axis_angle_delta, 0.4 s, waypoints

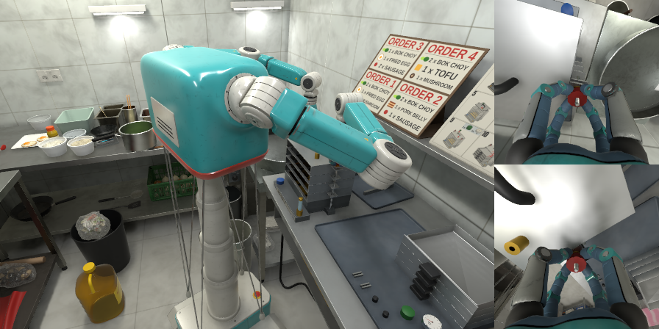R 385 -259 237, 0 1 -100, -16 -99 -1, 20, tips 0 -17 122, 17 0 122, 0 16 122, -17 0 122. L 480 -6 240, -1 -1 -100, -60 80 0, 19, tips 0 16 121, 15 0 121, 0 -16 121, -17 0 121. Base. Camera -358 -780 746, 48 71 -52, 82 -57 -2

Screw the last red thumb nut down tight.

right position: 0.0 0.1 0.2; rotation: -0.02 -0.12 -0.99 3.4; gripper: 0.5; thumb: 0.0 2.2 -1.4; index: -3.0 0.0 -2.1; middle: 0.1 -3.2 -2.4; ring: 3.3 0.0 -2.5
left position: -0.1 0.1 0.2; rotation: 0.05 0.01 -1.00 4.6; gripper: 0.4; thumb: 0.0 -2.3 -1.5; index: -3.1 -0.1 -2.3; middle: 0.1 3.1 -2.3; ring: 3.4 -0.1 -2.5
base: 0.0 0.0 0.0
